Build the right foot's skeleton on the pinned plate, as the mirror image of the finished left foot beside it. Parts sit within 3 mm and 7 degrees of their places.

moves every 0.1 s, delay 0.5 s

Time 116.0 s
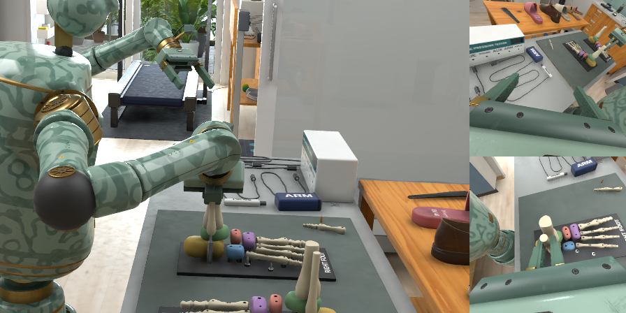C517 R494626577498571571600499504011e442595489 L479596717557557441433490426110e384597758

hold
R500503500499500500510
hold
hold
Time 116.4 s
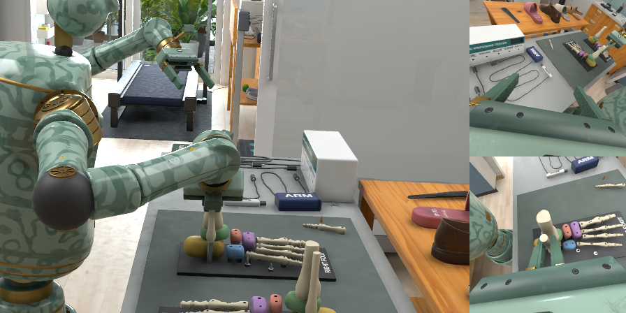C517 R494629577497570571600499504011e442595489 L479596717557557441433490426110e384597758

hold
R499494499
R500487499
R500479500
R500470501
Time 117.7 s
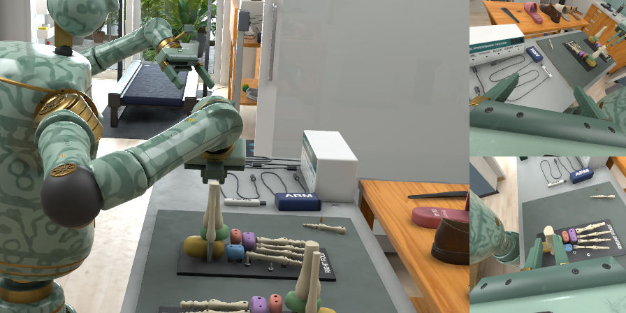C517 R494613577498571570600499504021e445594489 L479596717557557441433490426110e384597758

hold
R500500500
hold
hold
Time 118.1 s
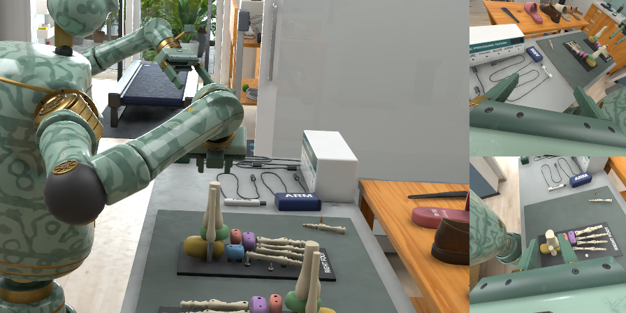C517 R494609577498571570600499504040e446593490 L479596717557557441433490426110e384597758

hold
R502500500499501500500
R507501499497503502500
R516501497495506504500
R525502496494509506500
R532503496492513507500
R539504496490516508500
R545504498488519509500
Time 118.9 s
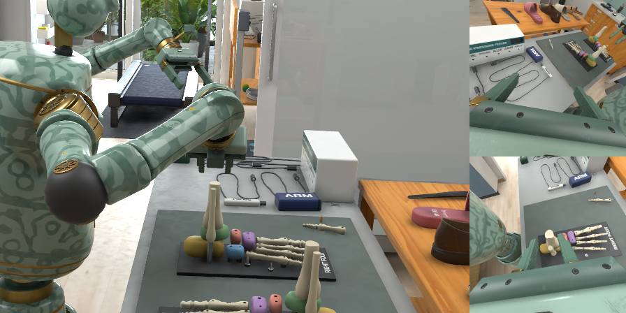C517 R495609577498572570600500503040e446593490 L479596717557557441433490426110e384597758

R551505501487522509500
R556506506487525509500e545480527
R557507511488528508500e546483534
R557509517488529507500e547487540
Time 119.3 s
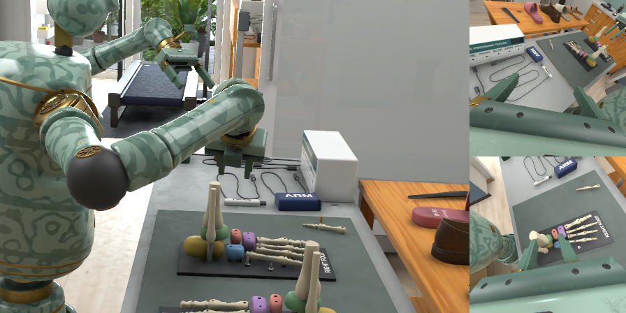C517 R507610576502579562599508487040e454587492 L479596717557557441433490426110e384597758

R556511523489530506500e546492547 Le500502500
R553514531490532505500e545496554
R547517536491532503500e540502557
R540521540492531502500e535507560
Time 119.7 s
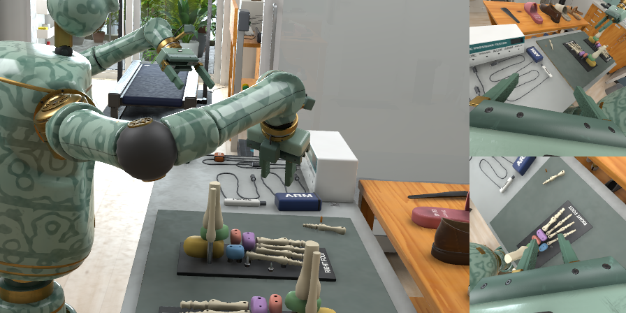C517 R529613578508589545587516454040e470578501 L479596717557557441433490426110e383597758

R534524544494531501500e529512561
R526527545495530501500e522515560
R517528545496528500500e517518559
R510527543496526500500e510518556
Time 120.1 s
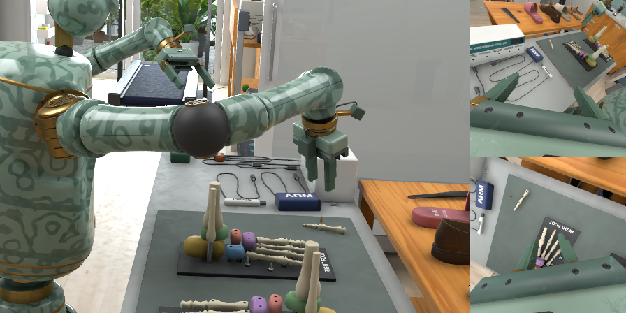C517 R552618589514596525557512419040e490574521 L479596717557557441433490426110e384597758

R504527539497524499500e506518551
R500526535498521499500e501517544
R497522530498518499500e498515538
R495518524498515499500e497513531
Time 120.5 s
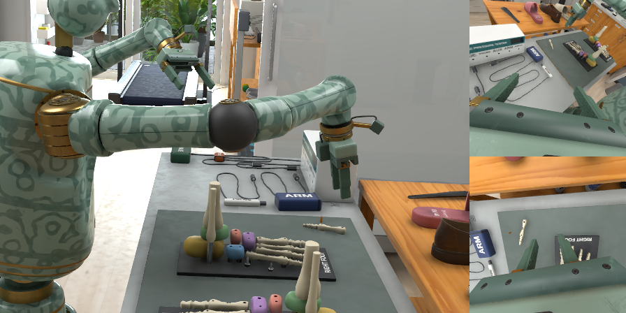C517 R564629608519598509516506402040e502579548 L479596717557557441433490426110e384597758

R494514517499511499500
R496509511500507500500
R497505505500503500500
R499501502
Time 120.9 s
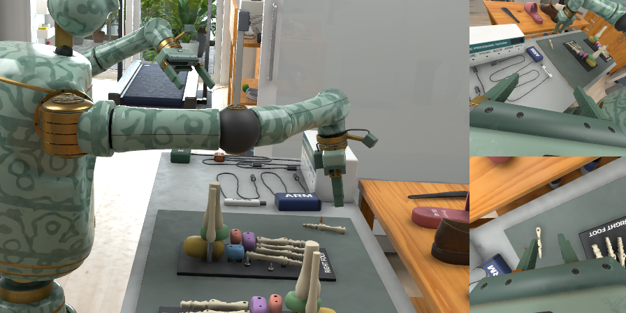C517 R565641624520598498483501401040e504586570 L479596717557557441433490426110e384597758

hold
hold
hold
R500508500
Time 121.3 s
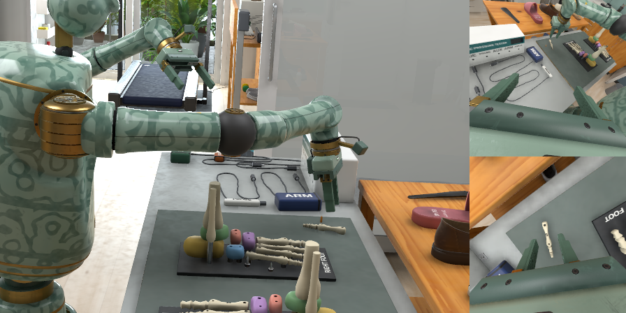C517 R563646631519598494469500405040e503590580 L479596717557557441433490426110e384597758

R501516500
R501520500500501500500
R501520500
R501519500
R500517500
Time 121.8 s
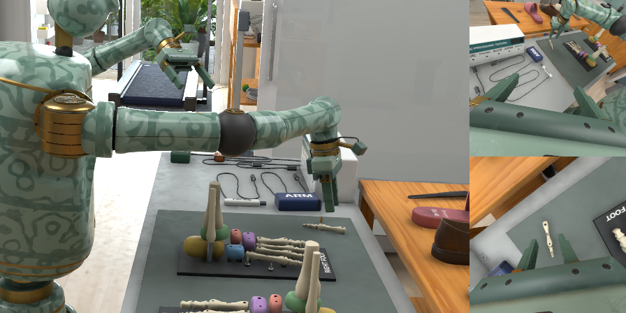C517 R563646631520598494469500405040e503590581 L479596717557557441433490426110e384597758

R500511500
R500506499
hold
hold
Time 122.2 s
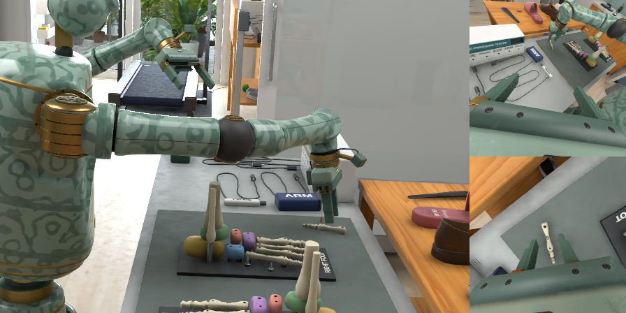C517 R564654631520598494468500405040e502595582 L479596717557557441433490426110e384597758

hold
R499499500500500500460
hold
R500500500
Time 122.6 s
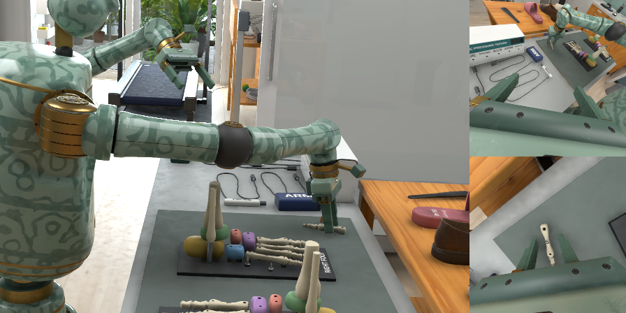C517 R564660631520598494468500405040e502598584 L479596717557557441433490426110e384597758

hold
hold
hold
hold
hold
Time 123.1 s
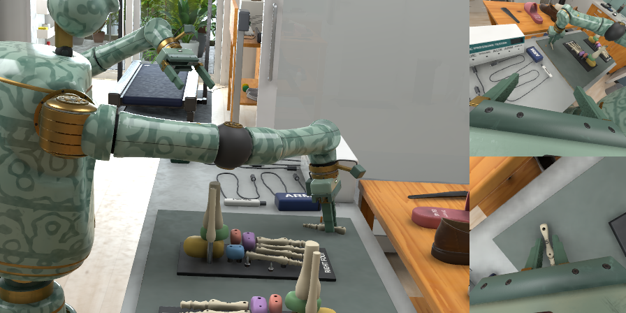C517 R564660631520598494468500405008e502598583 L479596717557557441433490426110e384597758

R499492500
R499486500
R498485497500497500500
R496490495500492500500
R495491492500487500500
R492492490500484500500
R491492489500482500500
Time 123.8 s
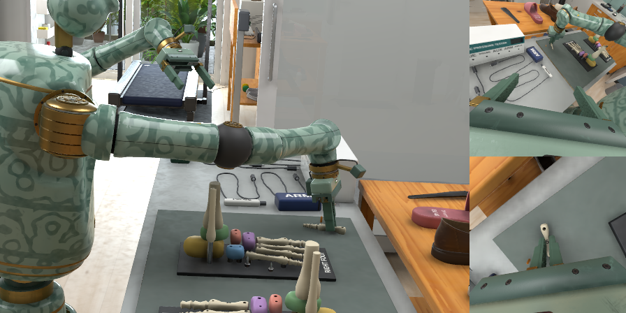C517 R564659631520598494468500405007e502597583 L479596717557557441433490426110e384597758

R491492488500481500500
R491492489500481501500
R490492489500481501500
R490493488500482500500
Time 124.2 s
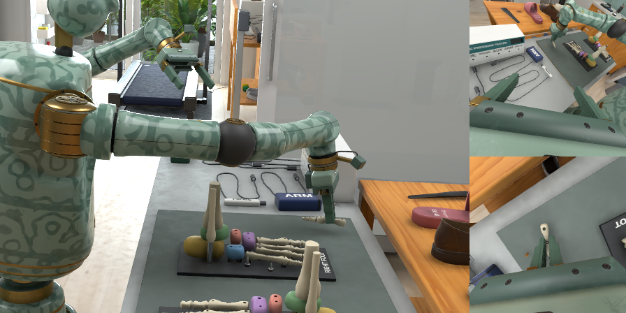C517 R563654629521598496479500402007e503595577 L479596717557557441433490426110e384597758

R491493488500482500500
R491493488500481500500
R491494489500481501500
R490494489500481501500
